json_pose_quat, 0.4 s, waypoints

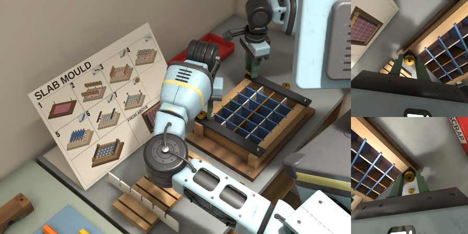R 592 -170 96, 0 0 -100, 92 -40 0, 33. L 556 82 94, 0 -1 -100, -74 -67 1, 33. Base. Camera -92 717 971, 55 -46 -70, -66 -75 -2
{"right": {"position": [0.592, -0.170, 0.096], "rotation": [0.001, -0.836, -0.548, 0.001], "gripper": 0.033}, "left": {"position": [0.556, 0.082, 0.094], "rotation": [0.004, 0.913, -0.407, 0.002], "gripper": 0.033}, "base": [0.000, 0.000, 0.000]}

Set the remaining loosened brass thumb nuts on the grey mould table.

{"right": {"rotation": [0.001, -0.841, -0.540, 0.001], "gripper": 0.000}, "left": {"position": [0.556, 0.082, 0.093], "rotation": [0.003, 0.911, -0.412, 0.002], "gripper": 0.000}}
